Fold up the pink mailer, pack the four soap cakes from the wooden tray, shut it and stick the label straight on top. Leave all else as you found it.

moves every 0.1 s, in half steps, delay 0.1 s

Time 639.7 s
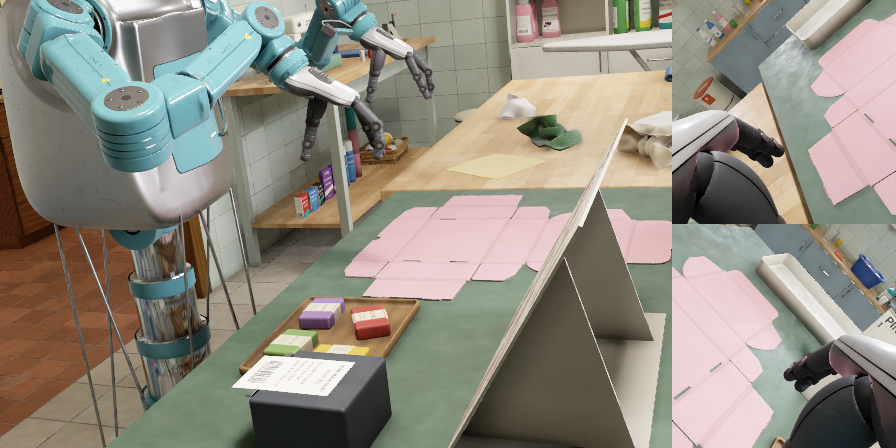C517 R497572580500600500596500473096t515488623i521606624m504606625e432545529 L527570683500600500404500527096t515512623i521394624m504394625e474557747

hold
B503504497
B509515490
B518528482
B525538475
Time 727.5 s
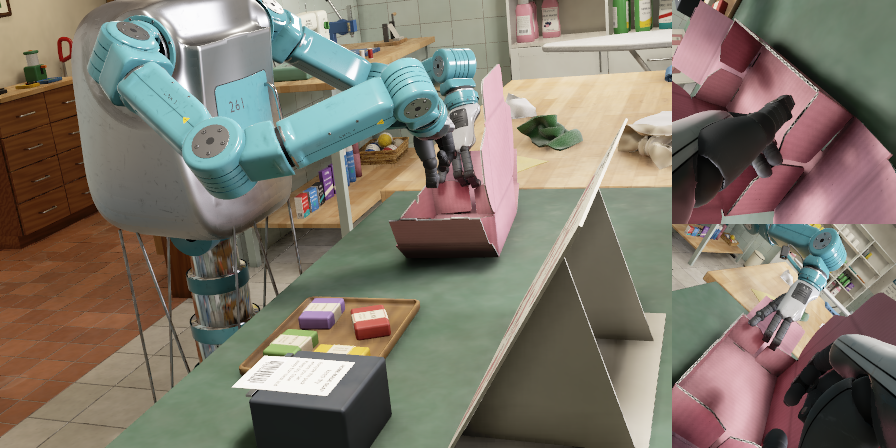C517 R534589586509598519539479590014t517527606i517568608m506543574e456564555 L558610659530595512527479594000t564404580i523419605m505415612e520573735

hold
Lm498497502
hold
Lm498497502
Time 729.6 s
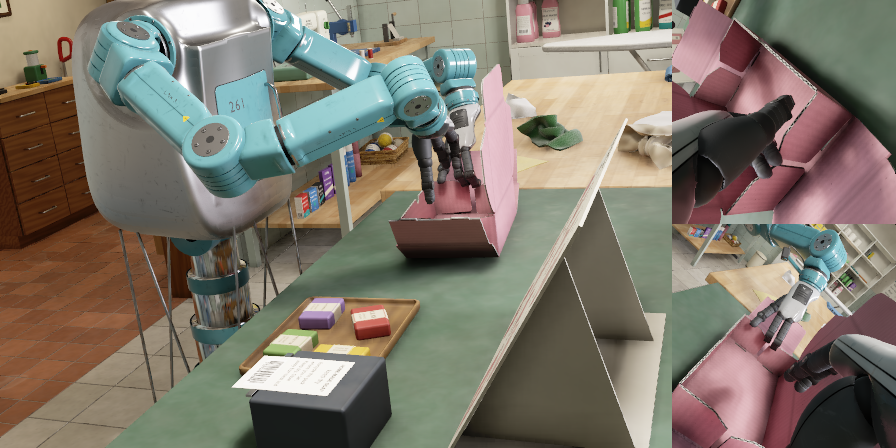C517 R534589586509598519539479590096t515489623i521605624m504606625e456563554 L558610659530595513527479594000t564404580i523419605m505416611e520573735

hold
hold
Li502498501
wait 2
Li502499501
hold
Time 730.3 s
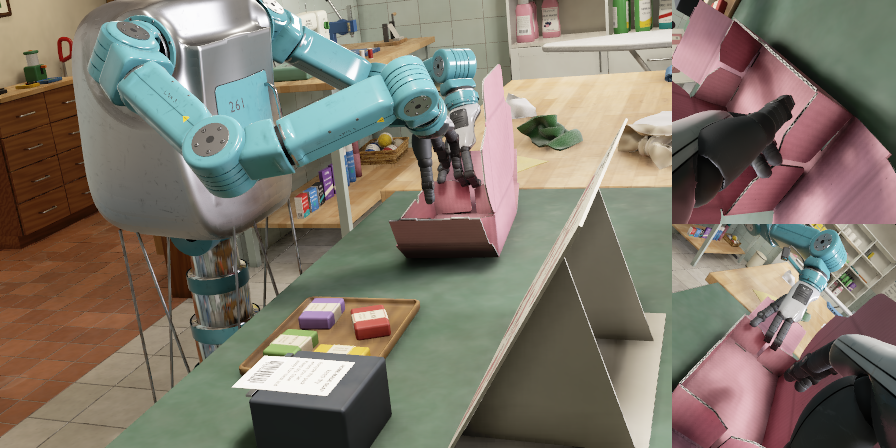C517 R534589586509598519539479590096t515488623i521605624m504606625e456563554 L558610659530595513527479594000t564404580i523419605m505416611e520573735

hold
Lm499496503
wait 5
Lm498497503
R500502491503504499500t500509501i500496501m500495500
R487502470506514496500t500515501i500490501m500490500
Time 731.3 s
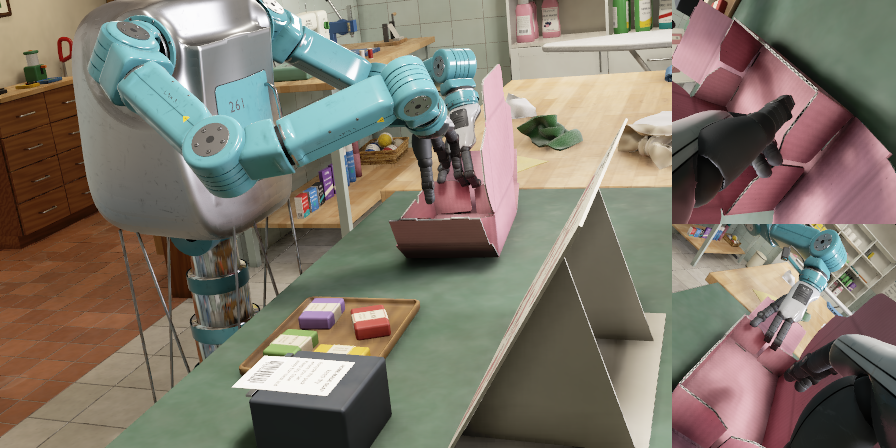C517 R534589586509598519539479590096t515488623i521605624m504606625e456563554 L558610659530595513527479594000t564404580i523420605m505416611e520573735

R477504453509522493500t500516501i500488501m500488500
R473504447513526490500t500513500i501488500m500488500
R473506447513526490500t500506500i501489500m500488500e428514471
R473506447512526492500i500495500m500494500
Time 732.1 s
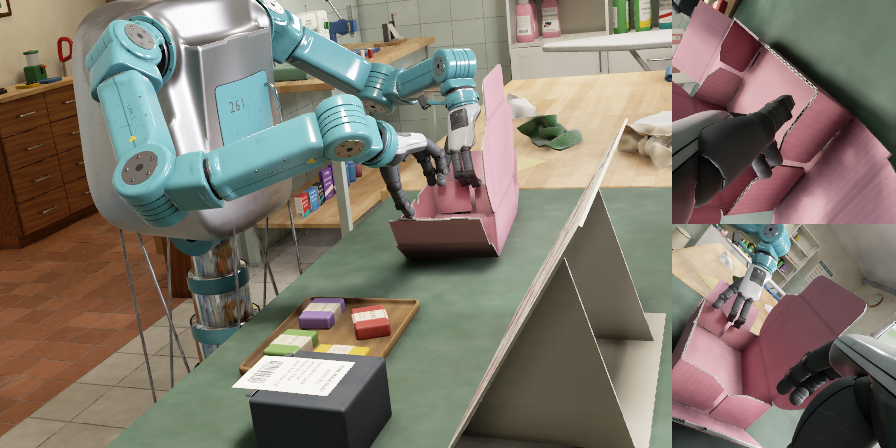C517 R524590567527592528561461569060t515512624i521587626m504587625e431569545 L558610659530595512527479594000t564404580i523420605m505416611e520574735

R481524463509518495500t499500500i500497500m500496500
R489532476506512496500t500504500i500498500m500498500
R497536486503508497500t500495500
R501536494 Lm498495503
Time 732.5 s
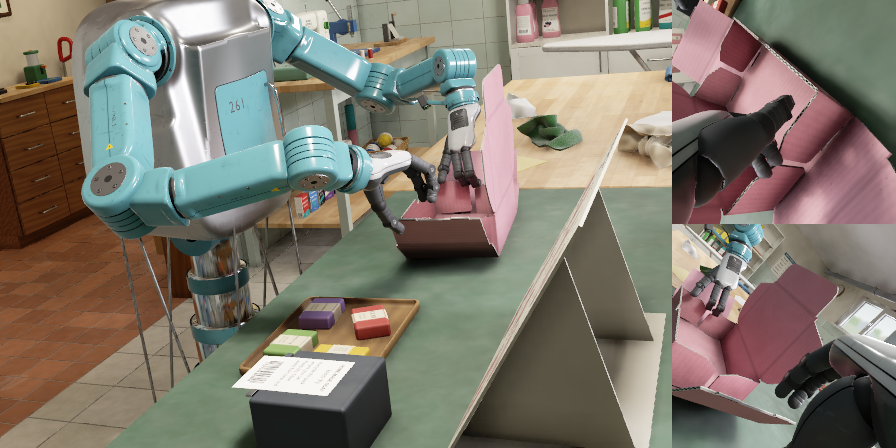C517 R520594560536589530567454557053t515514624i521583626m504583625e421572545 L558610659530595513527479594000t564404580i523420605m505416611e520574735

R503534499 Li501498502
R503534499
R507536509
R514542532
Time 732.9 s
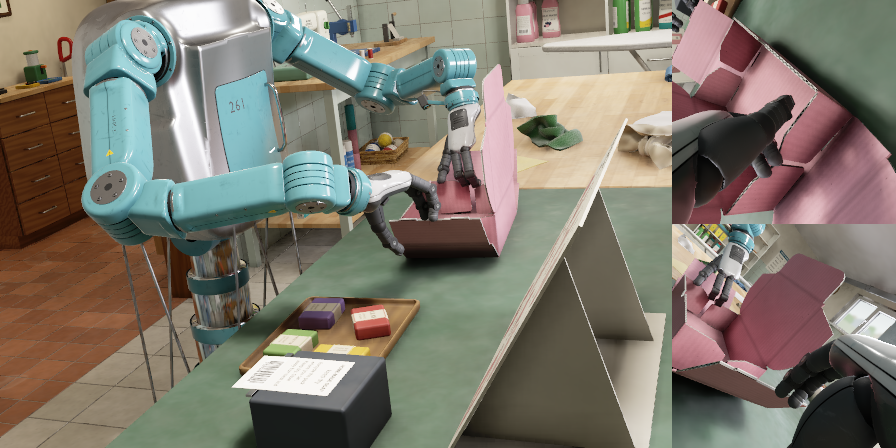C517 R520601559537588530568453556057t515511624i521583626m504583625e420575547 L558610659530595513527479594000t564404580i523420605m505415611e520574735

R525532554500490500500 Li502497501
R535498565503464497500
R544470565506448496500 Lm499497503
R543472562507450494500
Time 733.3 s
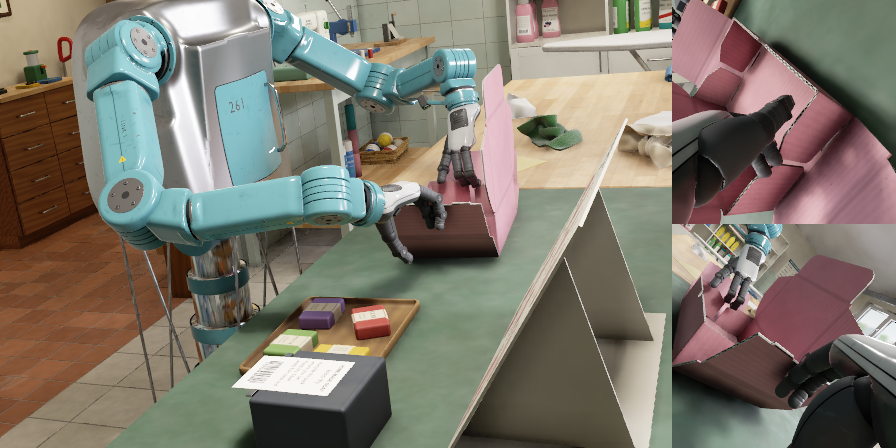C517 R524606569534587535561451563057t515511624i521583626m504583625e427578551 L558610659530595513527479594000t564404580i523419605m505415611e520574735

R538488558506458496500
R534502552505460498500 Li502499501
R532506547502466501500
R525504539491478505500m500499500
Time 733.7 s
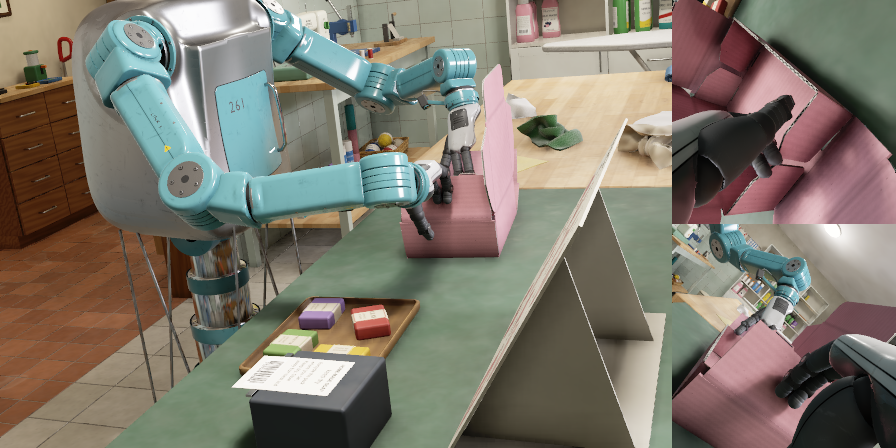C517 R531602581523584549536446577057t515511624i521583626m504583625e448575557 L558610659530595513527479594000t564404580i523419605m505416611e520573735

R519502532482488507500
R514502528479496508500
R512506527480500507500
R511508529480500507500i500502500
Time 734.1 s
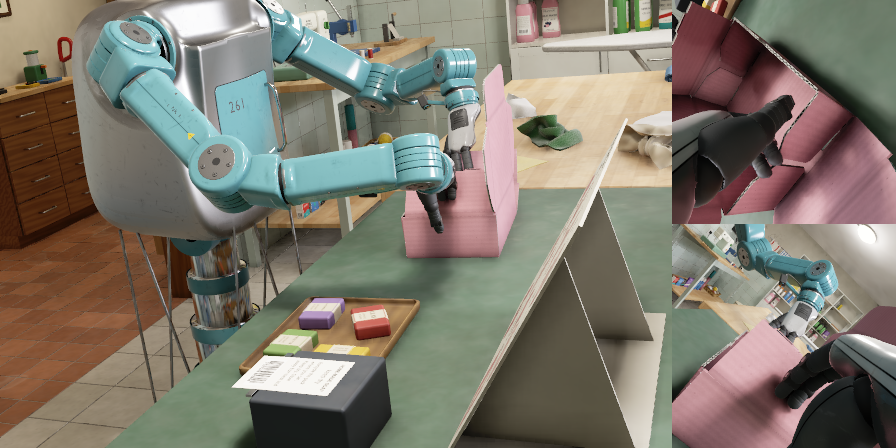C517 R534602589514589542528455585056t515511624i521581626m504583625e456571560 L558610659530595513527479594000t564404580i523419605m505416611e520573735

R514512532482500505500i500504500m500501500e510494502
R515518535484500506500m500501500
R514522532487500505500i500506500
R512526527487502505500 Li501499500
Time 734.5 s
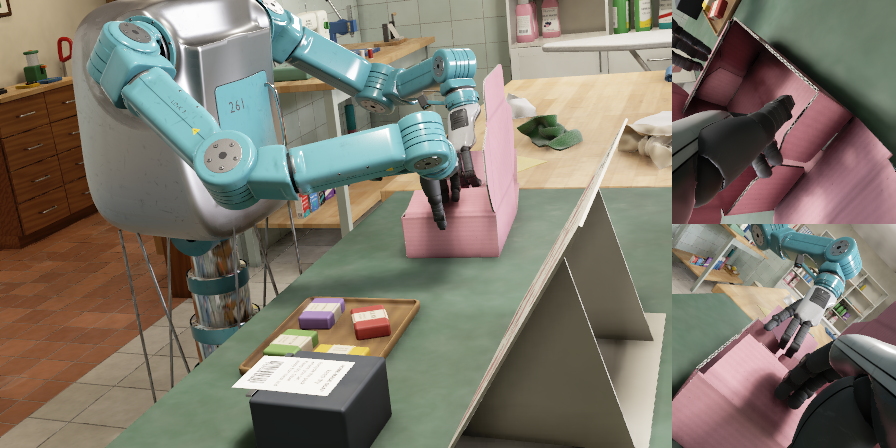C517 R536604594510595531530468590056t515511624i521582625m504582625e458570561 L558610659530595513527479594000t564404580i523419605m505416611e520574735

R509532524485502504500i500501500m500502501
R508534517485500504500i500498500m500502501
R506530511489500506500m500502501 Li501499501m498496503
R505518504494500504500
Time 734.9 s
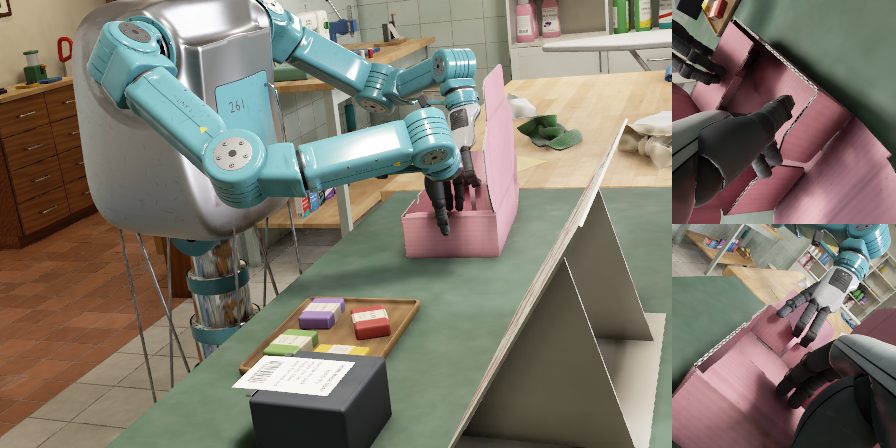C517 R538610599508598521531478593058t515511624i521585625m504583625e460571564 L558610659530595513527479594000t564404580i523420604m505416611e520574735

hold
Lm499496503
Rm500499500 Li501498502
Rt500502500m501500500
R507510503497500501500t500505500m500499500
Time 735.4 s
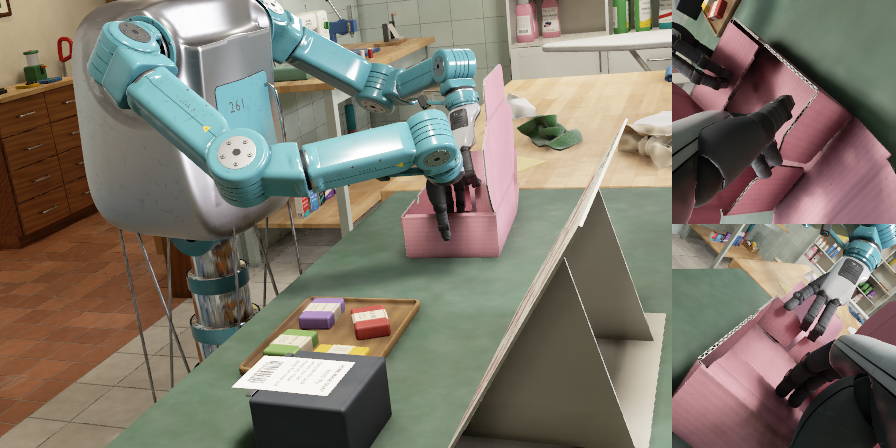C517 R538611600506598518531481593058t515511624i521583625m504584626e461571564 L558610659530595513527479594000t564404580i523420604m504416611e520574735

R510520507492500503500m500499500
R508522506489500504500t500504500m499500500
R504518500490500502500i500498500m500499500
R503514497492500503500t500506500i500495500m500498500 Li501497502
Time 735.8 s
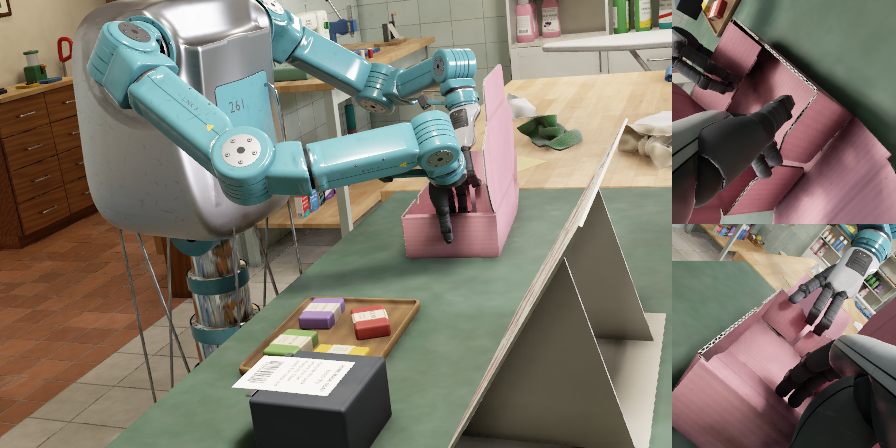C517 R539614600505599514531485594055t515514624i521583625m504584625e462570566 L558610659530595513527479594000t564404580i523420605m504416611e520574735

R502512496492500503500m500497500
R502510496489500504500t500506500i500495500
R501510494489500504500t500505499m500497499 Li501498501
R501510494492500503500t500505499i500495499m500497499 Lm500496503
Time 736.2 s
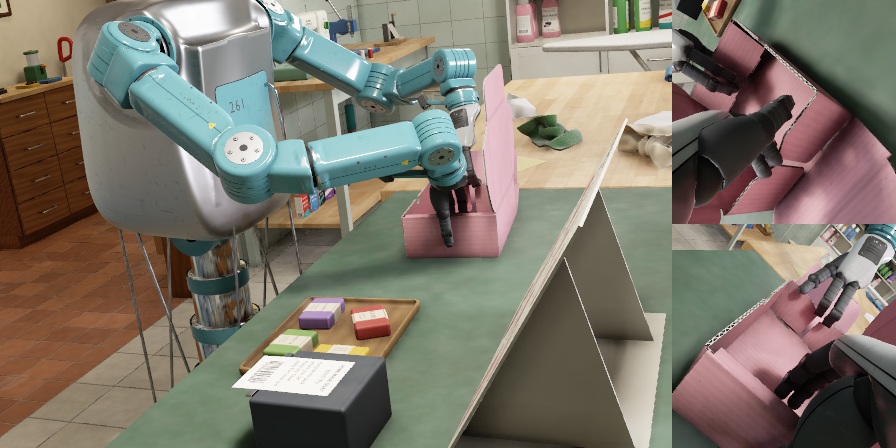C517 R538616599503600508532492595048t515518625i521580625m504582625e463570566 L558610659530595513527479594000t564404580i523419605m505416611e520574735

R501510494495500502500t500504499i500494499m500497499
R501510494m500497500
R501508494t500503500 Li502499500
R501506492t500503500i500496500m500498500
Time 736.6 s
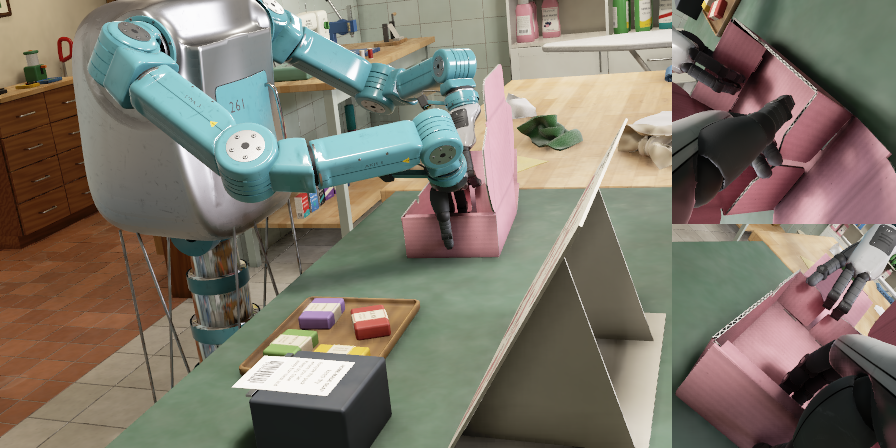C517 R538617598501600504531496595040t515522624i521577625m504578624e463569566 L558610659530595512527479594000t564404580i523419605m505416611e520574735

R500504491503500499500t500503500i500496500m500498500
R500502491505500498500t500503500i500496500m500498500
R500500491508500497500i500495500m500497500
R501500494507500499500t500502500
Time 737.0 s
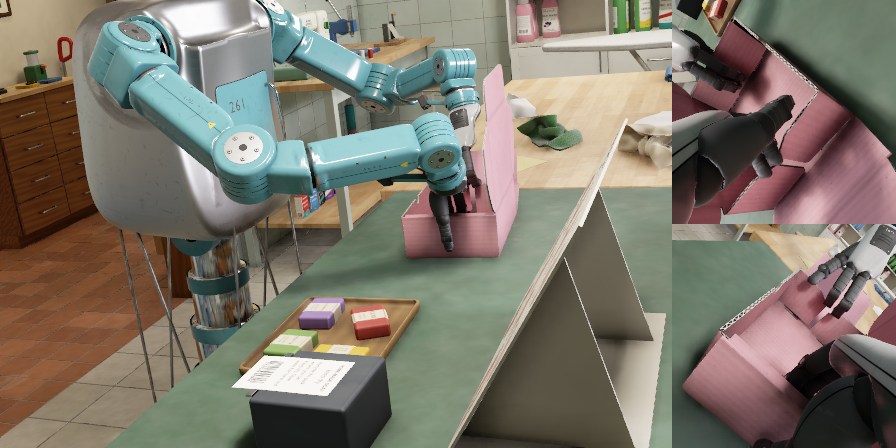C517 R538618597502600505531494595036t516525624i521576625m504577625e462570565 L558610659530595512527479594000t564404580i524420605m505416611e520574735

Rt500502500i500495500m500497500 Li501498501m499495503
Rt500502500i500495500
Rt500503499i500494499m500497500 L503502499500500500500
Rt500504499i500493499m500496500 Li500499501
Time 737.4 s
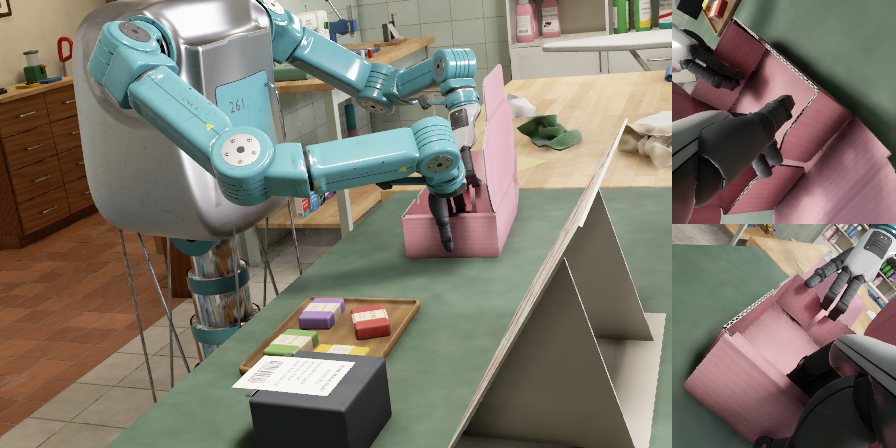C517 R537618596503600508531491595031t516527624i521574626m504574625e462570565 L558610659530595512527479594000t564404580i524419605m505416611e520574735

Rt500505499i499493499 Li500499501
Rt500507499i499494499m500497500 Lm499499501
Rt500508498i500493499m500497499 Li500500501m500500501
Rt501510498i500493499m500496499 Lm500501500
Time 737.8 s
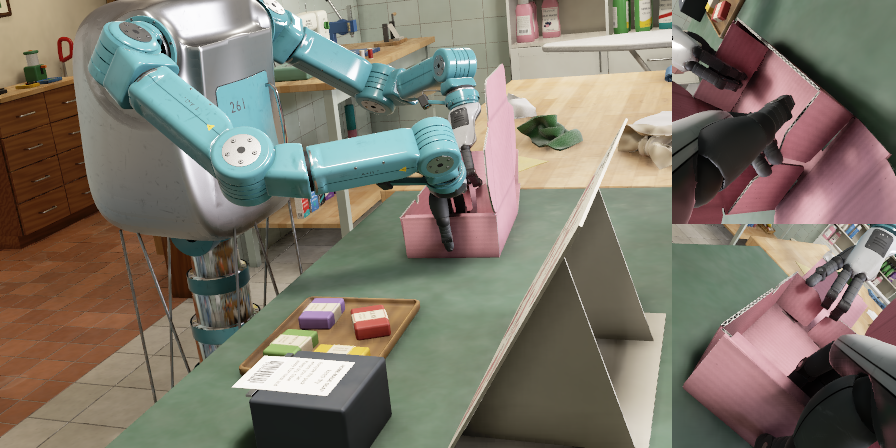C517 R537618596503600508532491595026t516529623i521570625m504571625e462570565 L559610658530595511527480594000t564404580i524418605m504413613e520574735

Rt501510497i500492498m500496499
Rt501511497i500493498 Li499500500m500501500
Rt501512497i500492498m500497500 Lm500501500
Rt501512497 Lm501500500
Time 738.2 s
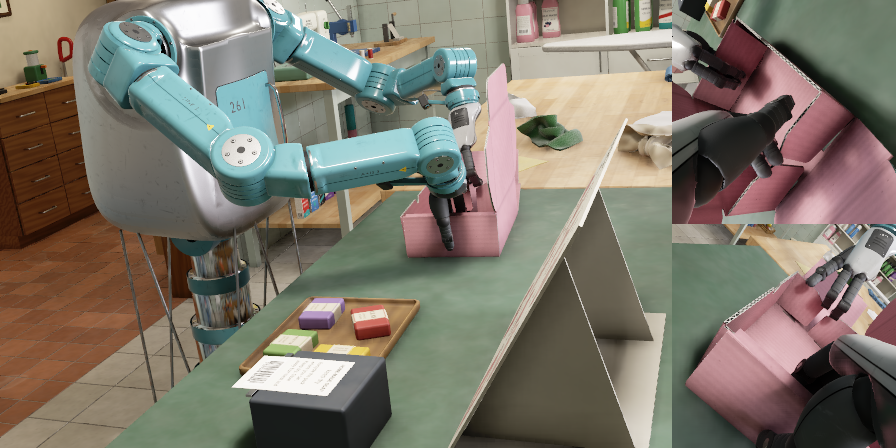C517 R537618596503600508532491595018t516533623i521565624m504567624e462570565 L559610658530595512527480594000t564404580i523419606m504415612e520574735

Rt500511497i499492498m500497499 Lm501500499
Rt500510497i499492498m500496499
R502500501503500499500t501511496i499491497m500496499 L501506503
R500500500507500499500t501512496i500491498 L499516506506500501500i501500500
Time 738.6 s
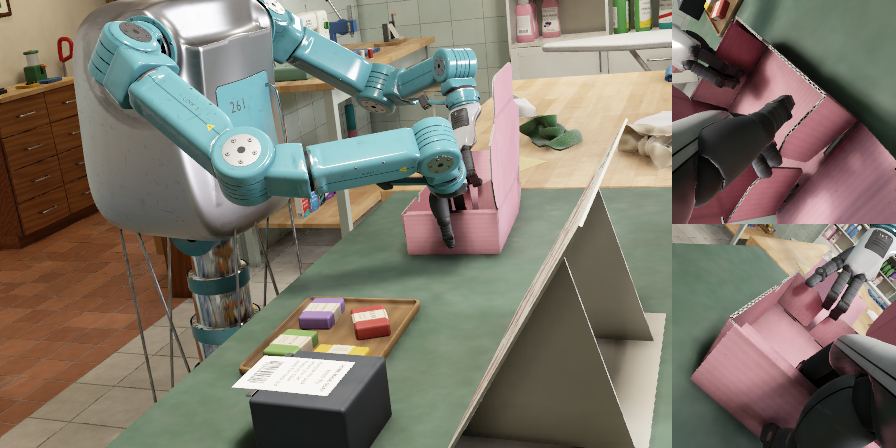C517 R538618596503600508531491595009t516538622i521562624m504564623e462570565 L559610658530595512527480594000t564404580i522420605m505416611e520574735

R501500498511500496500t501513495i500491497m500497499 L500522509510498502500
R500500496513500495500t502513495i500490497m500497499
R500502496512500497500t502514495i499489496m500496499 L499520508506500501500
R500502496510500498500i499488496m500495499 Li502498502m499497503
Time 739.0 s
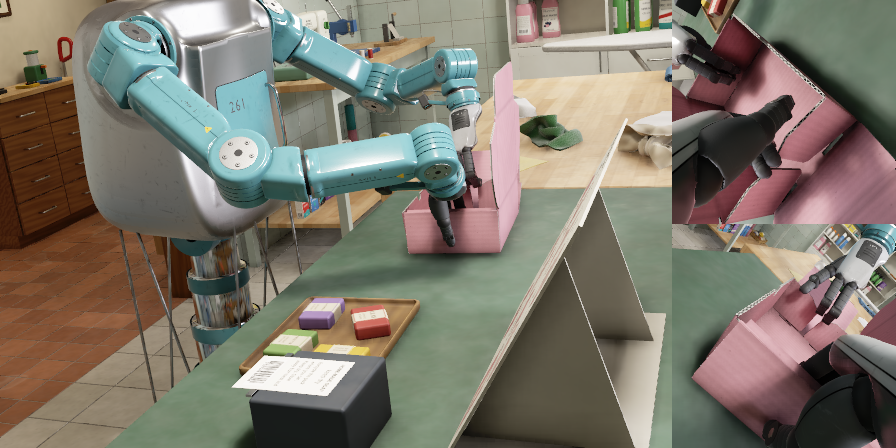C517 R537618596505599515531484594004t516541621i521560624m504562623e461571565 L559610659530595514526478594000t564404580i522421604m505418609e520573734

R503500499500500500500t502515494i499486495m500494498
R506500502482500505500t502516493i500485494m501493497 Lm499496504
R508502508469500511500i500484494m501492497 Li503497502
R508500508467500512500
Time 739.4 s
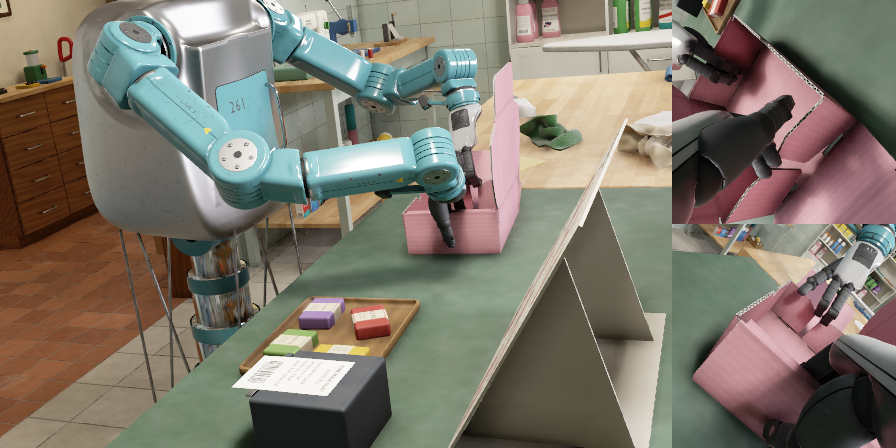C517 R538618596505599514531486594004t516542622i520560624m504561624e461571565 L559610659530595513526479594000t564404580i522421604m505417610e520574734

R505500504477500508500 Lm499496503
R503500499503500499500t501519492i499487495m500495498 Li503498502
R501502494526500491500 Lm498496503
R499502493535500489500
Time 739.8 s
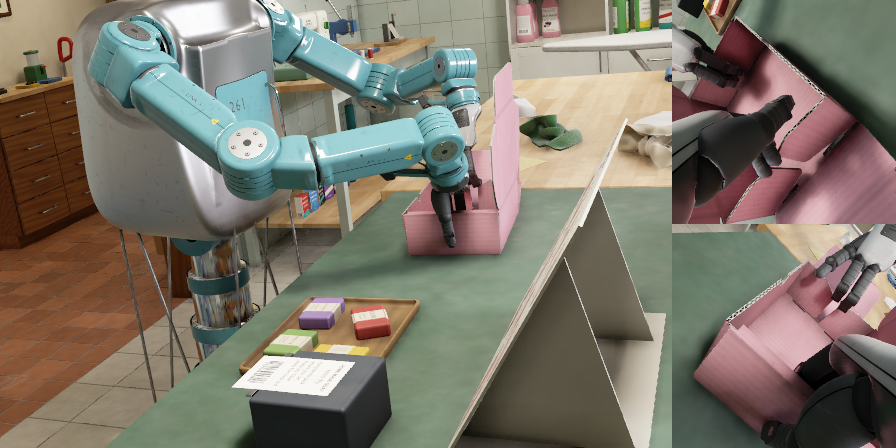C517 R538618596500600500531500595004t516540622i521559624m505559623e464569566 L559610659530595513526479594000t564404580i522419604m505416611e520574734

R501502494528500490500 Lm498497503
R503504499503500499500 L500522509i503499502
R504508506477500508500t502517493m500493497
R506510507467500512500
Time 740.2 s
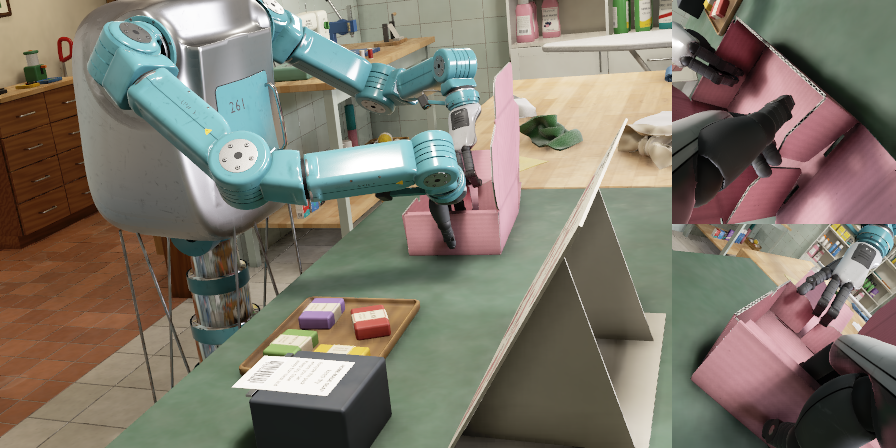C517 R538619596506599516531483594003t516542622i521560625m505561624e461572566 L559610658530595512526479594000t564404580i523419605m505415611e520574734

R506514507467500512500 Li504499502
R504520506469500511500 Lm499498503
R503524503474500510500t501519492
R502524501483502508500
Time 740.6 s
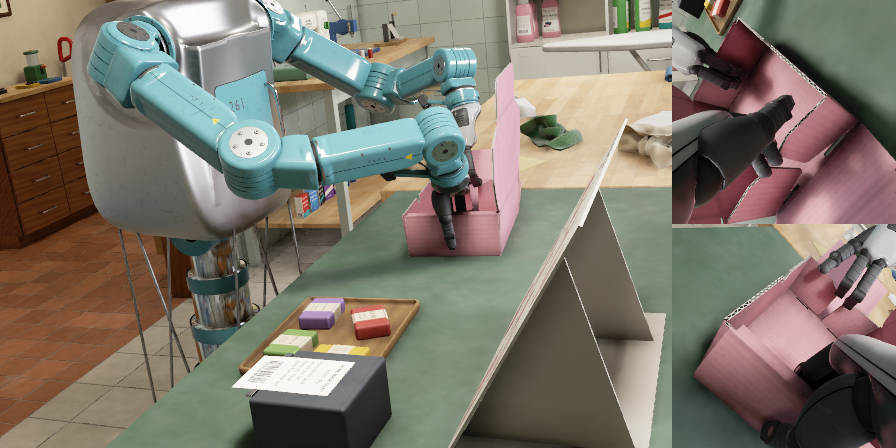C517 R538619596499600493531507595004t516540623i521558624m505559623e465568567 L559610659530595512526479594000t564404580i523420605m505415611e520573734

R501522498t502521490i499487495m500496499 Li503498502m499498502
R500512496507500499500 Lm499498502
R501506494514500497500
R500506496510500498500
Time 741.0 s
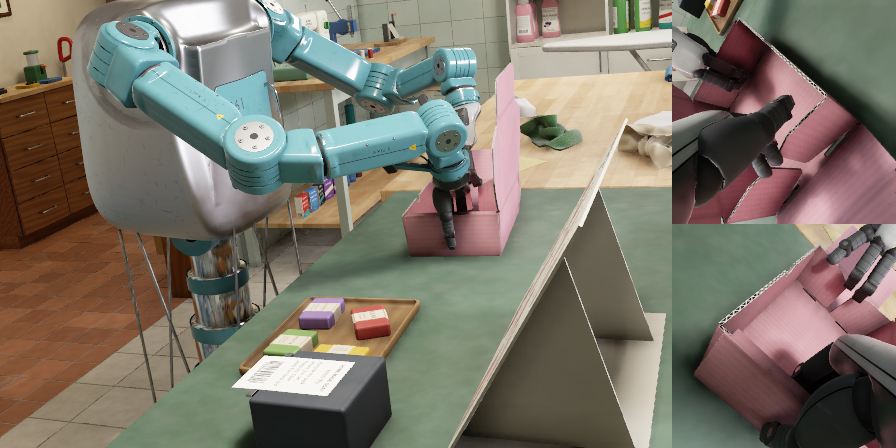C517 R538619596497599489532512594004t516539623i521558623m505558623e466568568 L559610659530595512526480594000t564404580i523420605m505416612e520574734

R501506498 Lm499498502
Rt502520491
Li502498502
L500522509
L502494510506500502500m499499502
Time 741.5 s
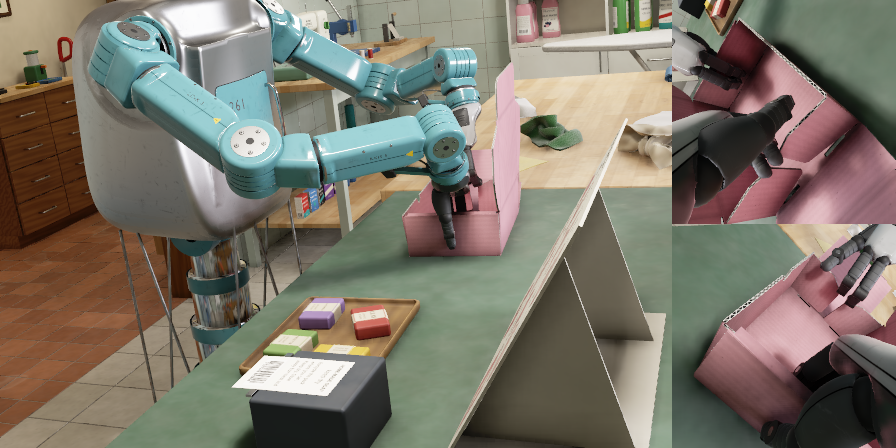C517 R538619596498600493532507595004t516540623i521558624m504559623e465568567 L559610658530595512526480594000t564404580i523420605m505416611e520574734

L502454510500500509500
L507426505485498520500
L510424502469498532500i499501499m500501499
L511434505458496541500i498501498m501501498
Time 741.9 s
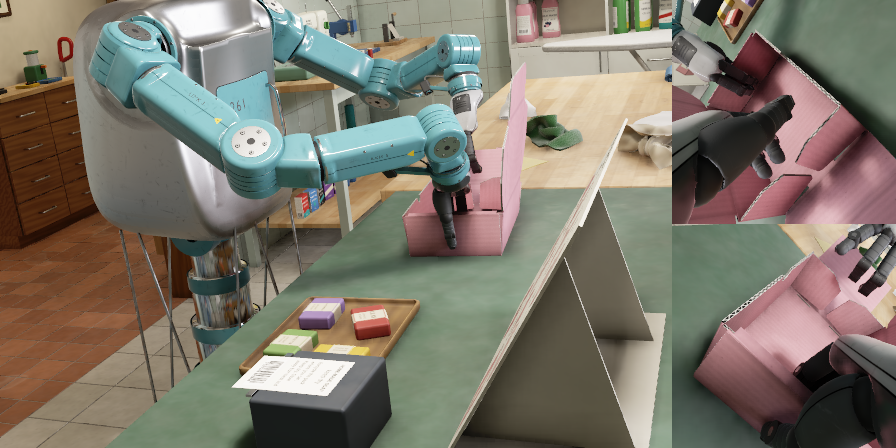C517 R538619596498600493532507595004t516540623i521558624m504559623e465568567 L559602660523597509527485595000t564404580i525418607m504415613e522571735

L513438506456496542500i498501498
L509456504468496530500i499501499
L504482502486498513500
hold
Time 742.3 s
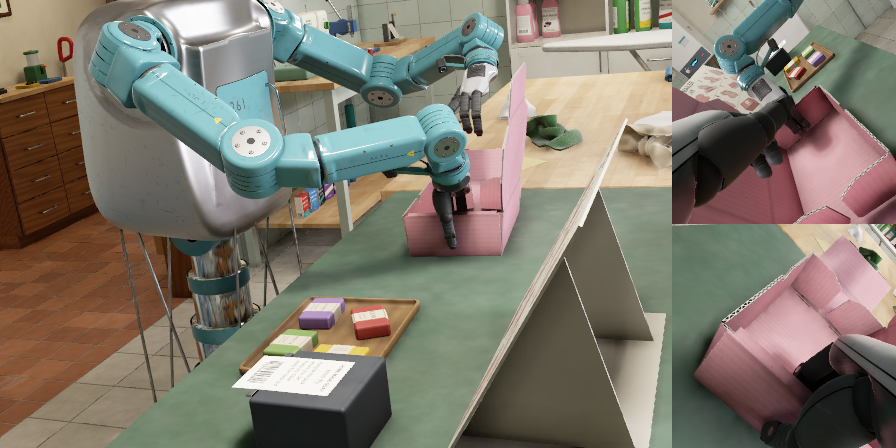C517 R538619596498600493532507595004t516540623i521558624m504559623e465568567 L560589660496598481524520595000t564404580i523419605m505416611e522570736

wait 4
L500500500
hold
hold
L500502500
Rt502519492m500495498 Lt504504503i500499504
Lt512528518i499492513m500496504
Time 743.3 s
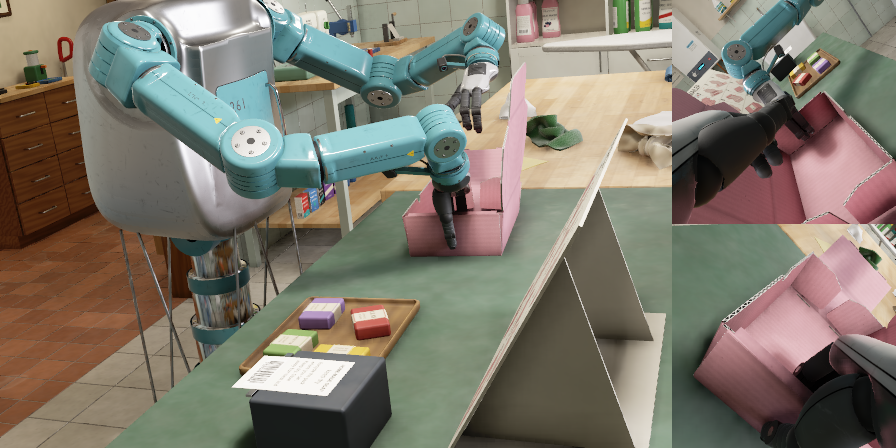C517 R538619596498600493532507595004t516540623i521558624m504559623e465568567 L560589660495598479523521595000t564404580i523420605m505416611e522570736

L500500500t502559536i498480518m500492508
Lt471585541i498481515m499485511
Lt443583527i498487507m499486509
Lt451554510
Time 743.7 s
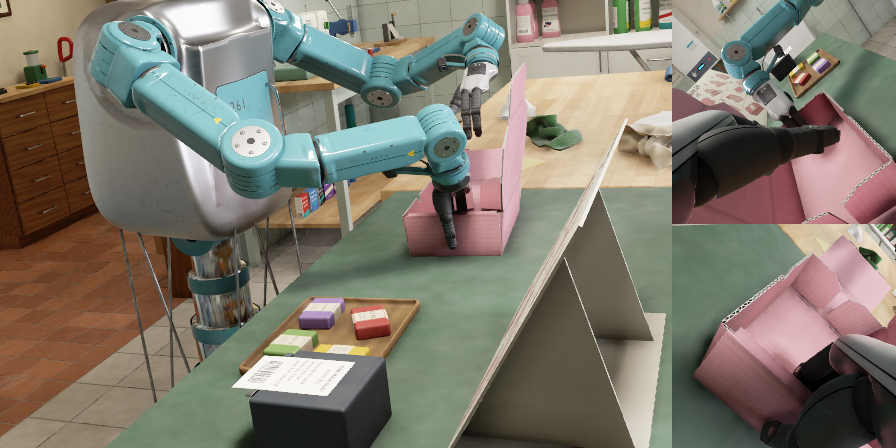C517 R538619596498600493532507595004t516539623i521558624m504559623e465568567 L560589660495598479523521595037t569456614i522400624m505407620e522570737

Lt470527498i500498499m500494502
Lt489511497m500496501
Lt494505499
hold
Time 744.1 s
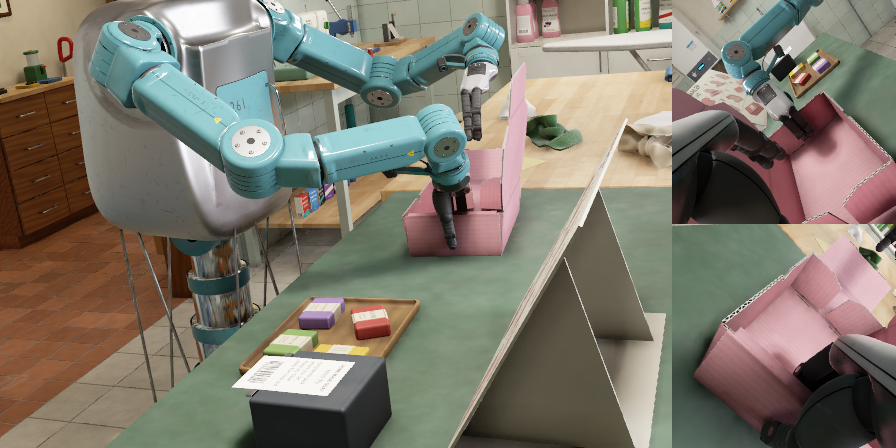C517 R538619596498600493532507595004t516539623i521558624m504559623e465568567 L560589660495598479523521595096t519510624i521398626m504395625e522570737

hold
L504504526496490500500t499497501i500499500m500503500
L506506551488480502500t500492501i500505499m500509500
L507508564485474500500t500487501i500509499m500513500
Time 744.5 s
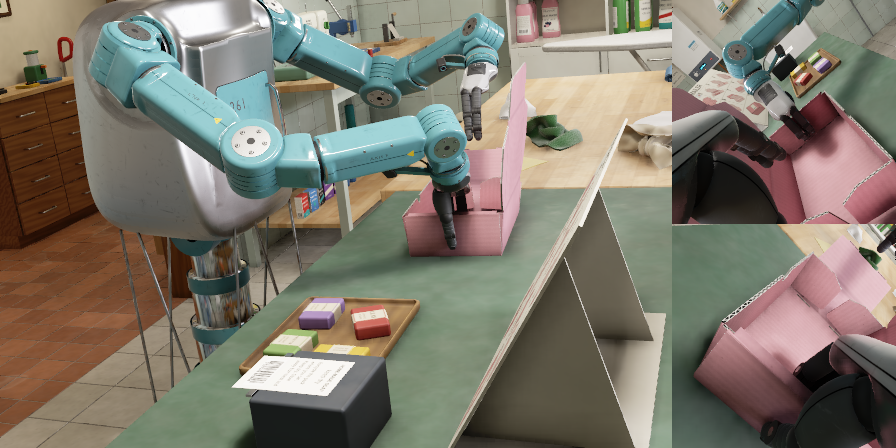C517 R538619596498600494532507595004t516539623i521558624m504559623e465568567 L560589661496598478521522595096t515512623i521399626m504395625e521571739

L508508562485474500500t500488500i500510499m500513500
L508508562485474500500t499488500i500510500m500512500
L508506562485474500500t499489500m500511500
L508506562485474500500t500493500i500506500m500505500
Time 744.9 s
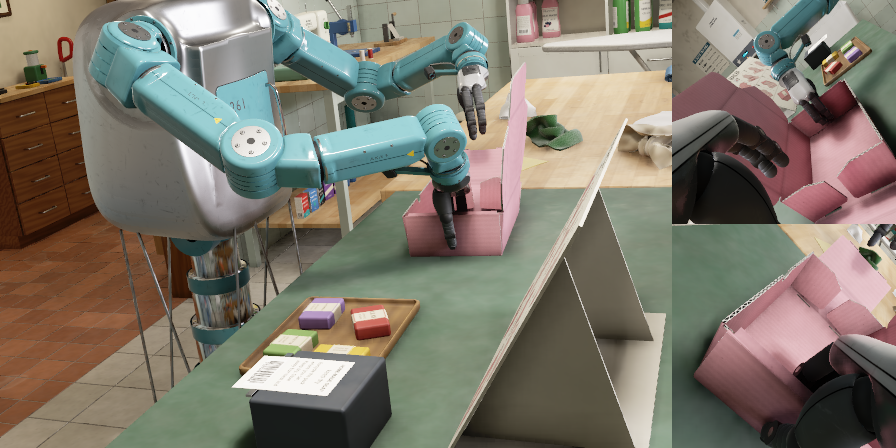C517 R538619596498600493532507595004t516539623i521558624m504559623e465568567 L562590674501594467503533594072t515497624i521410625m504410625e511574753

L506508561485476500500t500498500i500501500m500500501
L506514557487476501500t501493500i500505500m500502500
L506520551488478502500t500498500i500502500m500502500
L505528535491486500500t500495500i500504500
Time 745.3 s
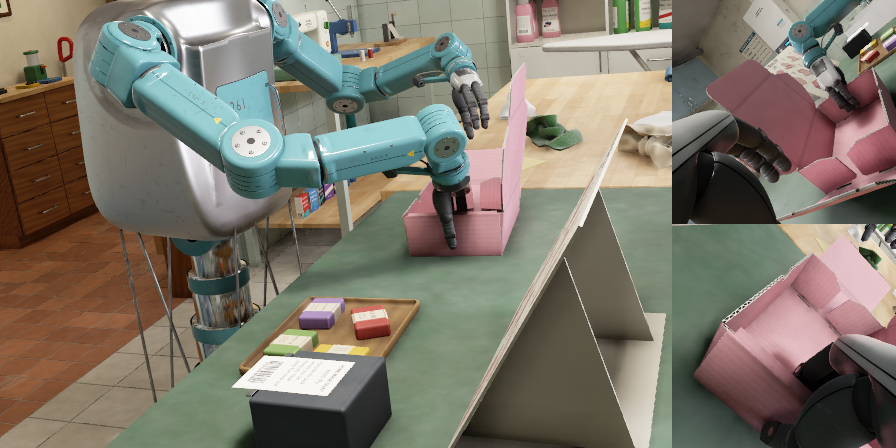C517 R538619596498600493532507595004t516539623i521558624m504559623e465568567 L563592687508590458486543589060t515490624i521415625m504415626e499576764

L504534521496492500500t500502500i500499500
L502536510498496499500i500499500
L501536503500498500500
Rt502519492m500494497 L500536500t500501500
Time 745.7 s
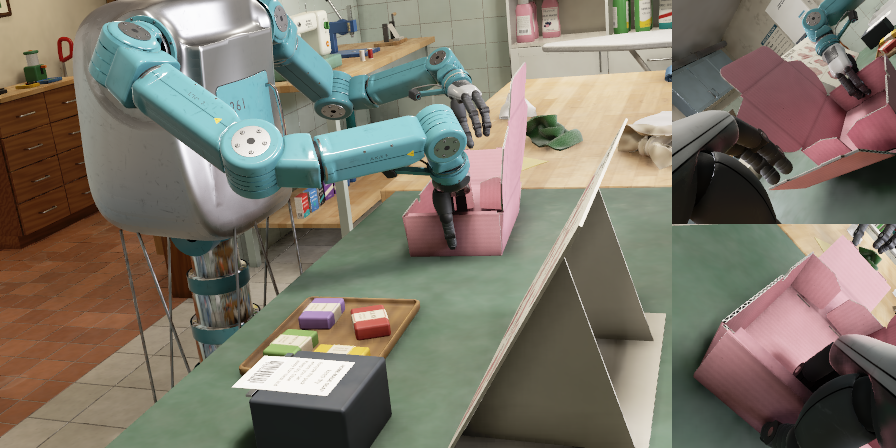C517 R538619596498600493532507595004t516539623i521558624m504559623e465568567 L564598692511588454479547586056t515488624i521417625m504417625e493579765

L498536495
L492538473
L486536452500502500500
L488512451500512500500
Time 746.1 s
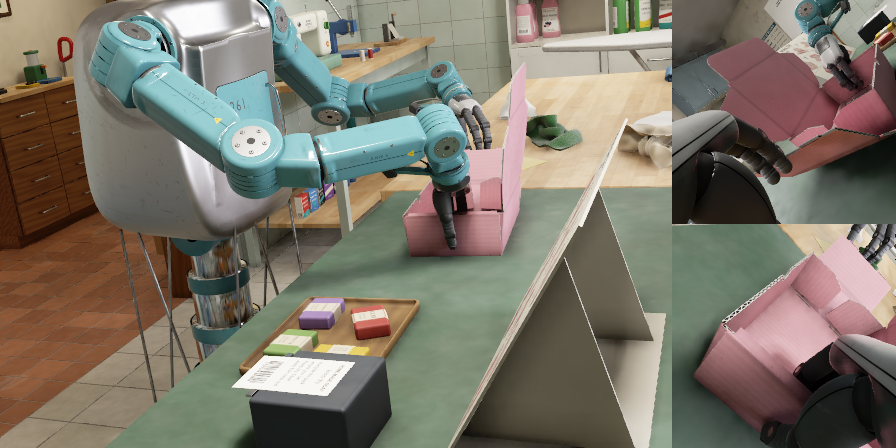C517 R538619596498600493532507595004t516539623i521558624m504558623e465568567 L563606690511588454479547586057t515489624i521417625m504417625e492582763

L495486461500522500500
L499472458496530498500
L495472446492536499500
L494478439491538500500
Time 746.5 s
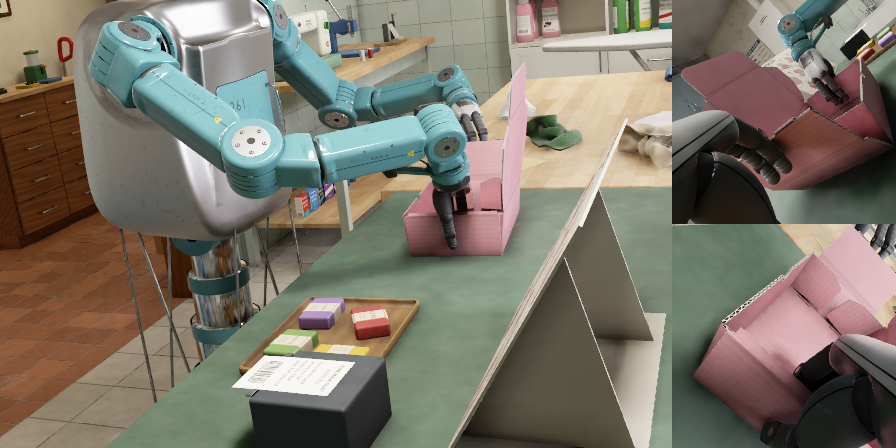C517 R538619596498600493532507595004t516539623i521558624m504558623e465568567 L561605681505588452491548587057t515489624i521417625m504417625e497583757

L493488436491538500500
L495498437493538501500
L495504441497536501500
L495504452507526499500
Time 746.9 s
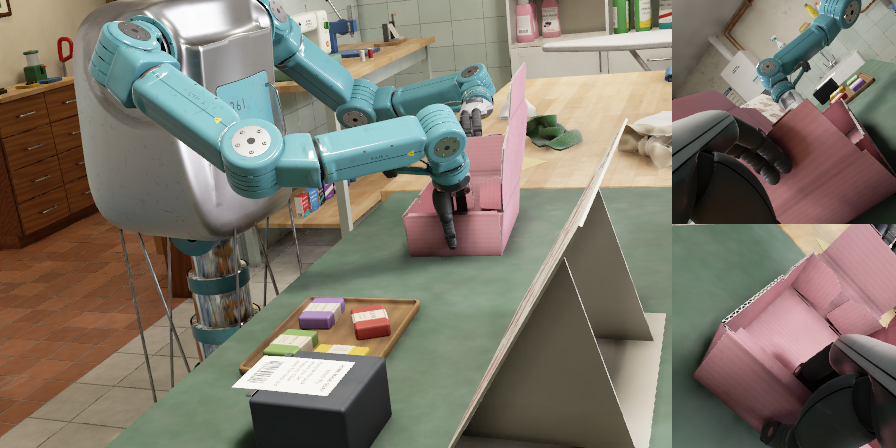C517 R538619596498600493532507595004t516539623i521558624m504558623e465568567 L559602667491584447515554583057t515489624i521417625m504417625e508582743

L494502463518516495500
L493502471520506493500
L493502471520502493500
L491506470518500495500
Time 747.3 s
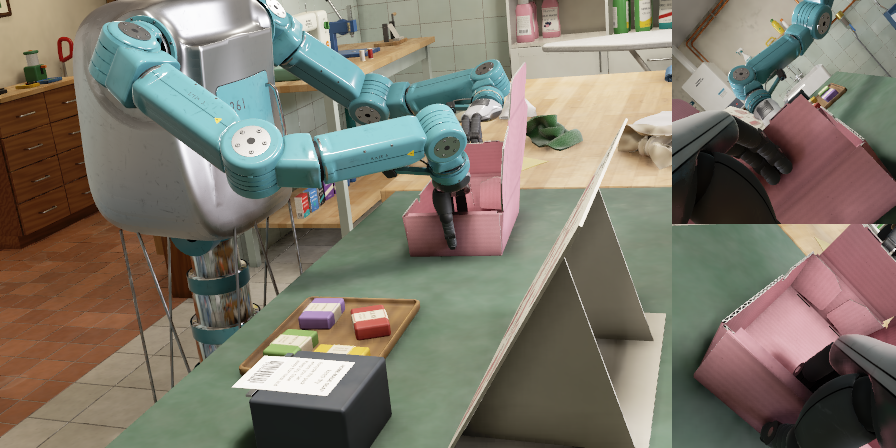C517 R538619596498600493532507595004t516539623i521558624m504558623e465568567 L558602659486589457528545585057t515489624i521418625m504417625e515579735

L490508467518500495500
L488514467518498495500i501497500
L489518465516498494500
L489526469513500495500i501496500
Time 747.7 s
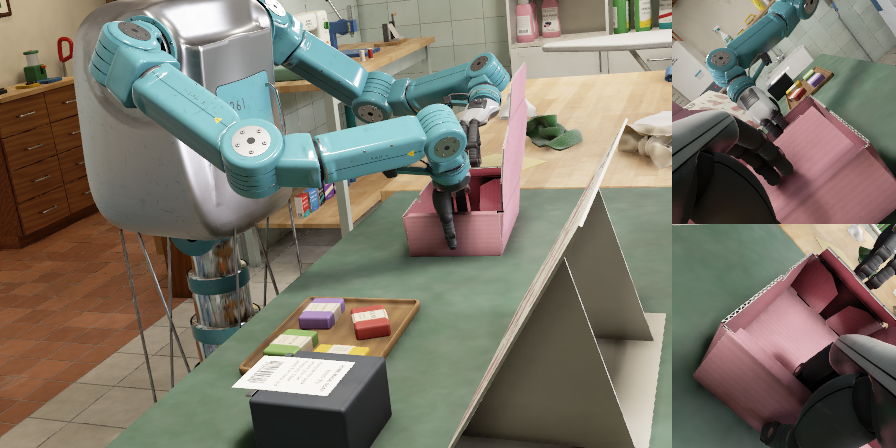C517 R538619596498600493532507595004t516539623i521558624m504558623e465568567 L556604654490594469529533590055t515489624i521419625m504418625e517578732

L491530474513500495500i500499500m500497501
L495532481515500496500
L497530486514500497500i499501500m500498501
L497526492510500498500
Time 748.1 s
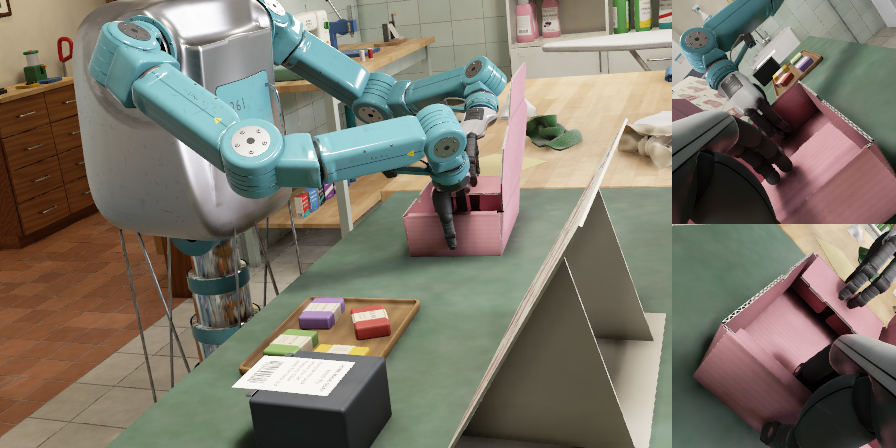C517 R538619596498600493532507595004t516539623i521558624m504558623e465568567 L555608649494597478530523592058t515489624i522416625m504417625e518578728

hold
Lm500501501
L501508503
Lm500502501
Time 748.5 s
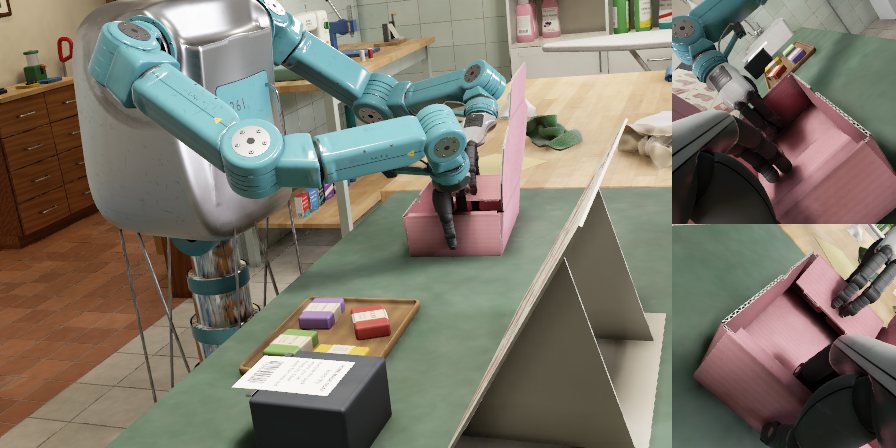C517 R538619596498600493532507595004t516539623i521558624m504558623e465568567 L554611647495598481531520593058t515489624i521417625m504415625e518578727

hold
Lm500503500
hold
L501508503t500498500m500501500
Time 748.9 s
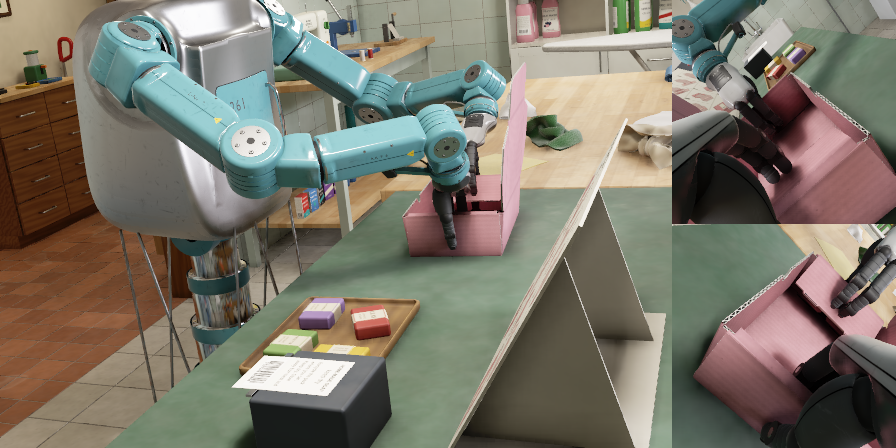C517 R538619596498600493532507595004t516539623i521558624m504558623e465568567 L554611648495598481531520593058t515489624i521417625m504415626e518578727

L502516496506500501500t500495500
L502524490509500500500
L503524493510500498500t500496500
L502518501510500498500t500496500
